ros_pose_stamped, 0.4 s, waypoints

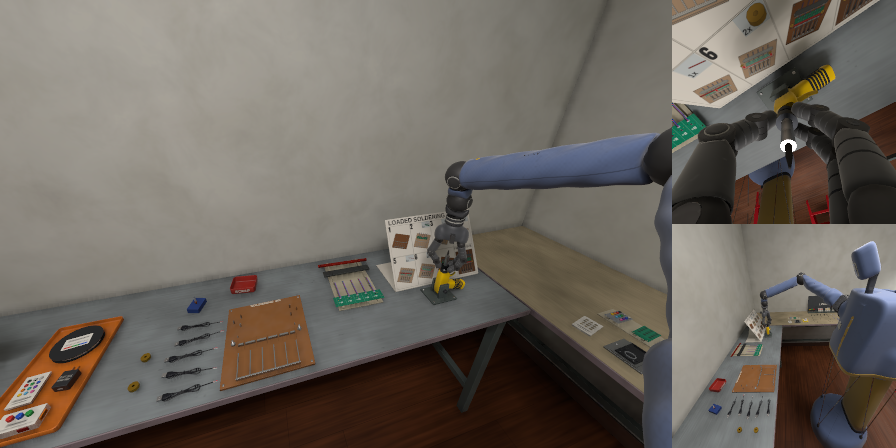R 771 -641 952, 0 -1 -100, -57 -82 1, 17, tips 0 -19 176, 15 19 177, -15 21 178. Base. Head -16 27. Camera 145 -35 1523, 86 -24 -46, -27 -96 0
pose: {position: {x: 0.7711, y: -0.6409, z: 0.9519}, orientation: {x: 0.954, y: -0.301, z: -0.001, w: 0.004}}
gripper: {position: 0.0170}
thumb: {thumb_x: 0.0000, thumb_y: -0.0194, thumb_z: 0.1763}
index: {index_x: 0.0152, index_y: 0.0190, index_z: 0.1773}
middle: {middle_x: -0.0152, middle_y: 0.0211, middle_z: 0.1776}
base: {forward: 0.0000, left: 0.0000, turn_left: 0.000}
head: {pan: -0.277, tilt: 0.469}

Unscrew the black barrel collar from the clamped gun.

pose: {position: {x: 0.7682, y: -0.6401, z: 0.9523}, orientation: {x: 1.000, y: 0.022, z: 0.000, w: 0.004}}
gripper: {position: 0.0020}
thumb: {thumb_x: 0.0000, thumb_y: -0.0081, thumb_z: 0.1717}
index: {index_x: 0.0152, index_y: 0.0118, index_z: 0.1747}
middle: {middle_x: -0.0152, middle_y: 0.0132, middle_z: 0.1748}
